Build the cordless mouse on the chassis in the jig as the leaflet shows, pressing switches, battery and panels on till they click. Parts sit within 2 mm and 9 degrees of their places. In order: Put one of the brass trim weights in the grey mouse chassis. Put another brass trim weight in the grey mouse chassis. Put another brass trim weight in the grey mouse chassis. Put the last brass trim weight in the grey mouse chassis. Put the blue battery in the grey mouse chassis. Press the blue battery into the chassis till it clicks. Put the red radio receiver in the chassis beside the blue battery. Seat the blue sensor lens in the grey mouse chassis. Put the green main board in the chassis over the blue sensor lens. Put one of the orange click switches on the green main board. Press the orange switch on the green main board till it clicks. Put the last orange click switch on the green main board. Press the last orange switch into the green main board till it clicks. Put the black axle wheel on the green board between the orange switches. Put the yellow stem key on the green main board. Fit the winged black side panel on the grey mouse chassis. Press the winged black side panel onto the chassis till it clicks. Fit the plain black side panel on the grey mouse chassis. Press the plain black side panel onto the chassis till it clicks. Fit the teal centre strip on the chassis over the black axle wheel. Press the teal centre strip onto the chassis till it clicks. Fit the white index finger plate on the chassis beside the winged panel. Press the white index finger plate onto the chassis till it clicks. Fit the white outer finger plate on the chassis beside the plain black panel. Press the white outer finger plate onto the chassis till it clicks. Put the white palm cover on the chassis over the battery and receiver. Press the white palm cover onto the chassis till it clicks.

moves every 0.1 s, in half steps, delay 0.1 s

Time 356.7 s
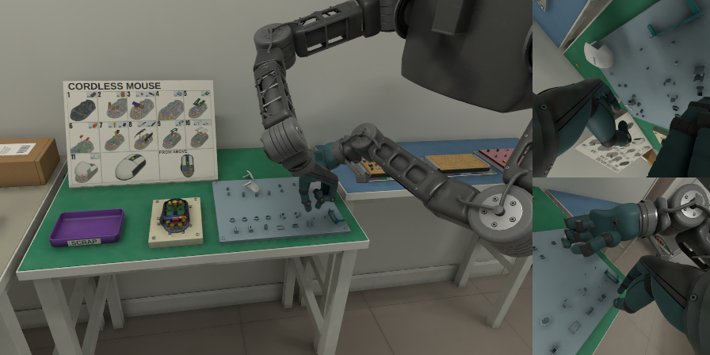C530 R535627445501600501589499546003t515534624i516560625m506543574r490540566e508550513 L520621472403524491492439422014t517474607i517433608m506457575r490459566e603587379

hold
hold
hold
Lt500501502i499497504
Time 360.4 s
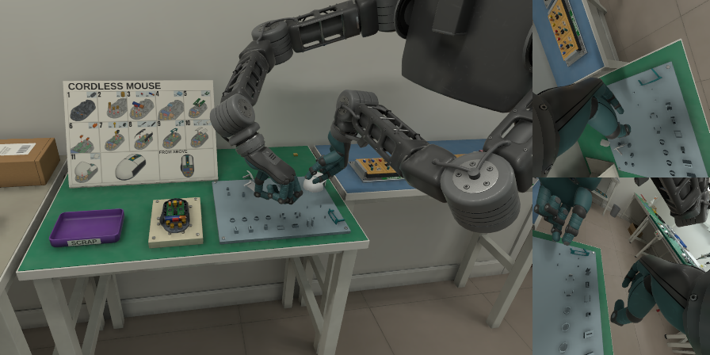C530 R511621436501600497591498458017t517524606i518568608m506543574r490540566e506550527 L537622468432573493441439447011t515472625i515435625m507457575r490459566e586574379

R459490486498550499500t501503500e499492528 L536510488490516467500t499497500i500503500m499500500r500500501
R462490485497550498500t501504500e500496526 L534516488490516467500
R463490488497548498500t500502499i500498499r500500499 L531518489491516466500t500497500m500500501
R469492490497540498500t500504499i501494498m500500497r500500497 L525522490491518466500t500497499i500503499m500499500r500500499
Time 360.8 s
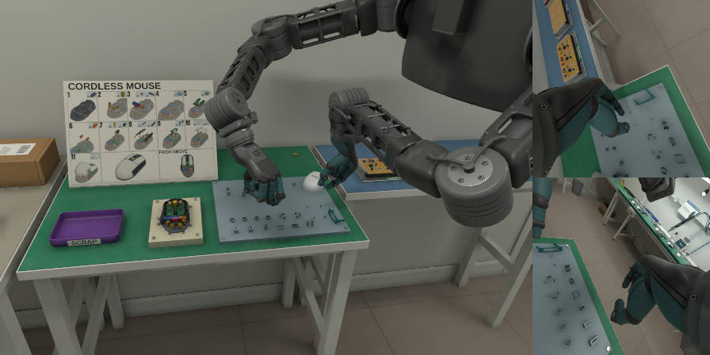C530 R503619433501600496571496429014t517526606i517567608m506543574r490540566e506548532 L545624466449586494423452458006t515469624i515438625m506457574r490459566e584572380

R478494490498530499500t500501500i500499500m499500500r500500499 L519524489493518467500t501496499i501504499m500500498r500500497
R489496495498516499500i500502501r500500501 L514532490493518467500t500499500i500502500m500500499r500500499
Rm500500502 L507534493494518468500t500499500i500502500m500500498r500500499
L499532497496516473500t500499500m500500498r500500499
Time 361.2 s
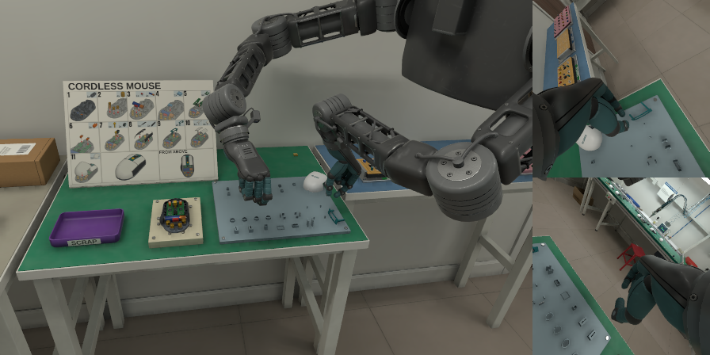C530 R499618431501600495557495418012t517527606i518566608m506543574r490540566e506547534 L550630464470595495409470471002t515466624i516441625m506457573r490459565e582572384

L497524498497512482500t500501500i500498500m500500501r500500501
L497514498499506490500t500501501
hold
Lm500500501
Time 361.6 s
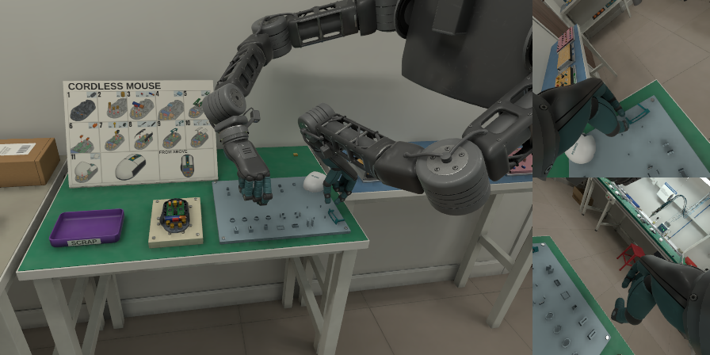C530 R499618432501600495557495418013t517527606i518567608m506543574r490540566e506547535 L550635463481598496404480478003t515467624i516440625m506456574r490459565e580573389

hold
hold
L502504494
L503510488
L502518485
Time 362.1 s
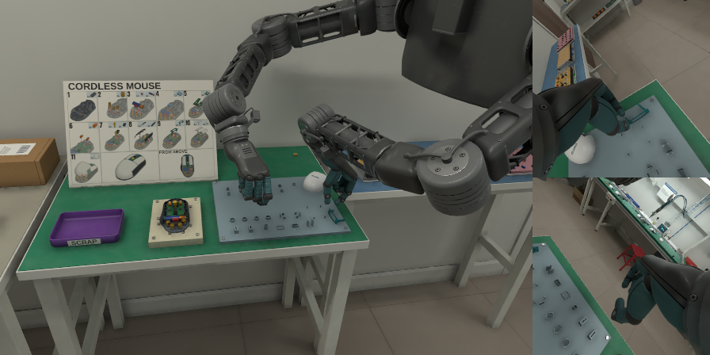C530 R499618432501600495557495418013t517527606i518567608m506543574r490540566e506547535 L550635463481598496404480478004t515467625i516439625m506456574r490459566e580573389

L500522486500502500500
L496522491
L496520495
L497512501
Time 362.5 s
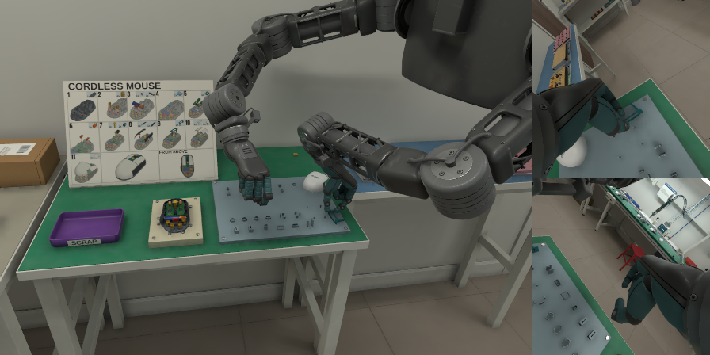C530 R499618432501600495557495418013t517527606i518567608m506543574r490540566e506547535 L549639460481598496404480479004t515467625i516439625m506456574r490459566e581574388

hold
hold
hold
Lt500494500i500503501
hold
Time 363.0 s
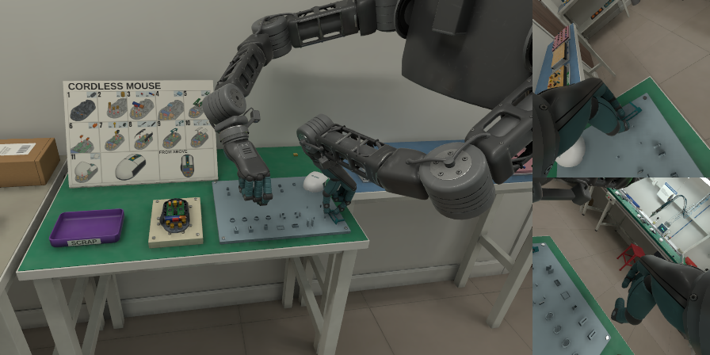C530 R499618432501600495557495418013t517527606i518567608m506543574r490540566e506547535 L549640460481598496404480479004t515467625i516439625m506456574r490459566e581574388

Lt500494499i500505500
Lt500494500i501507500
Lt500495500i501507500
Lt500499499i501504499
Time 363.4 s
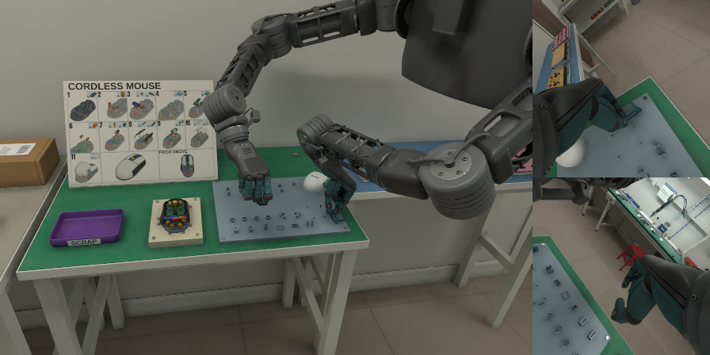C530 R499618432501600495557495418013t517527606i518567608m506543574r490540566e506547535 L549640460480598496404480479000t515460624i516444626m506456574r490459566e581574388

Lt500496498i500505498m500500498r500500499
Lm500500497r500500498
Lt501494499i501505499m500500497r500500497
Lm500500497r500500497
